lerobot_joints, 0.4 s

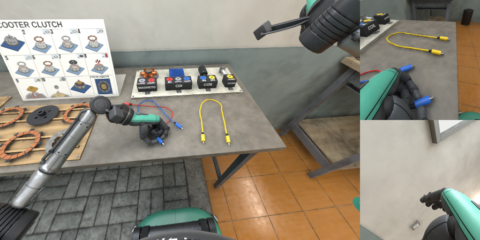R joints 64 74 -39 128 1 -84 53, 549 -400 329, 58 -64 -51, 59 -10 80, 96, tips 15 -12 123, 21 106 124, 4 106 125, -13 107 122, -28 104 102. L joints 31 32 -29 112 78 -82 -3, 386 32 -3, -45 -29 -84, -54 84 1, 3, tips 18 -33 106, 19 -58 108, 6 -44 74, -10 -40 66, -21 -39 60. Torso joints 222. Base. Head -6 42. Camera 147 -9 407, 63 -8 -77, -10 -99 2
{"right_j1.pos": 64.0, "right_j2.pos": 74.2, "right_j3.pos": -39.4, "right_j4.pos": 128.1, "right_j5.pos": 1.0, "right_j6.pos": -84.1, "right_j7.pos": 52.6, "right_grip.pos": 100, "right_thumb_x.pos": 14.9, "right_thumb_y.pos": -12.1, "right_thumb_z.pos": 123.1, "right_index_x.pos": 21.1, "right_index_y.pos": 105.7, "right_index_z.pos": 124.2, "right_middle_x.pos": 3.9, "right_middle_y.pos": 106.3, "right_middle_z.pos": 125.3, "right_ring_x.pos": -12.5, "right_ring_y.pos": 106.7, "right_ring_z.pos": 121.6, "right_little_x.pos": -28.1, "right_little_y.pos": 104.4, "right_little_z.pos": 102.2, "left_j1.pos": 30.6, "left_j2.pos": 31.9, "left_j3.pos": -29.1, "left_j4.pos": 111.8, "left_j5.pos": 78.2, "left_j6.pos": -81.6, "left_j7.pos": -2.5, "left_grip.pos": 4, "left_thumb_x.pos": 17.9, "left_thumb_y.pos": -32.6, "left_thumb_z.pos": 106.4, "left_index_x.pos": 18.6, "left_index_y.pos": -58.5, "left_index_z.pos": 107.7, "left_middle_x.pos": 6.3, "left_middle_y.pos": -43.6, "left_middle_z.pos": 74.3, "left_ring_x.pos": -10.0, "left_ring_y.pos": -40.3, "left_ring_z.pos": 66.1, "left_little_x.pos": -21.3, "left_little_y.pos": -39.0, "left_little_z.pos": 59.6, "t1.pos": 222.3, "forward.pos": 0.0, "left.pos": 0.0, "turn_left.pos": 0.0, "pan.pos": -5.9, "tilt.pos": 42.0}

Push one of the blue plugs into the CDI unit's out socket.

{"right_j1.pos": 64.1, "right_j2.pos": 74.2, "right_j3.pos": -39.4, "right_j4.pos": 128.1, "right_j5.pos": 1.0, "right_j6.pos": -84.1, "right_j7.pos": 52.6, "right_grip.pos": 100, "right_thumb_x.pos": 14.9, "right_thumb_y.pos": -12.0, "right_thumb_z.pos": 123.1, "right_index_x.pos": 21.1, "right_index_y.pos": 105.6, "right_index_z.pos": 124.3, "right_middle_x.pos": 3.9, "right_middle_y.pos": 106.3, "right_middle_z.pos": 125.3, "right_ring_x.pos": -12.6, "right_ring_y.pos": 106.7, "right_ring_z.pos": 121.6, "right_little_x.pos": -28.1, "right_little_y.pos": 104.3, "right_little_z.pos": 102.2, "left_j1.pos": 30.9, "left_j2.pos": 32.0, "left_j3.pos": -29.0, "left_j4.pos": 112.0, "left_j5.pos": 78.4, "left_j6.pos": -81.9, "left_j7.pos": -2.2, "left_grip.pos": 0, "left_thumb_x.pos": 19.3, "left_thumb_y.pos": -45.5, "left_thumb_z.pos": 99.3, "left_index_x.pos": 20.9, "left_index_y.pos": -46.6, "left_index_z.pos": 100.6, "left_middle_x.pos": 6.3, "left_middle_y.pos": -43.6, "left_middle_z.pos": 71.8, "left_ring_x.pos": -10.0, "left_ring_y.pos": -40.3, "left_ring_z.pos": 63.6, "left_little_x.pos": -20.8, "left_little_y.pos": -39.0, "left_little_z.pos": 56.6, "t1.pos": 222.2, "forward.pos": 0.1, "left.pos": 0.0, "turn_left.pos": 0.0, "pan.pos": -5.9, "tilt.pos": 42.0}
